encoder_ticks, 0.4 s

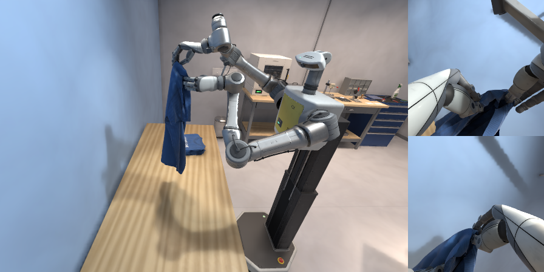R joints 112 39 -60 78 -136 100 -112, 729 -41 804, 48 -17 -86, 81 -28 51, 0, tips 19 52 131, 26 67 136, 6 63 134, -11 60 132. L joints 67 21 -39 117 -6 -100 139, 686 7 746, 78 -60 -15, -61 -79 0, 0, tips 17 -41 136, 25 -53 135, 6 -53 136, -11 -52 132. Torso joints 940. Base. Camera 665 903 963, -8 -86 -50, -100 5 7
3326,2488,1366,2932,498,3183,774,0,19,52,131,26,67,136,6,63,134,-11,60,132,2805,2287,1602,3385,1974,910,3632,0,17,-41,136,25,-53,135,6,-53,136,-11,-52,132,940,0,0,2048

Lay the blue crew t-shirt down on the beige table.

3326,2488,1366,2932,497,3183,774,0,21,74,119,22,48,128,6,56,131,-11,60,132,2816,2290,1614,3397,1994,877,3614,0,22,-78,118,20,-33,126,6,-42,131,-11,-52,132,940,0,0,2048
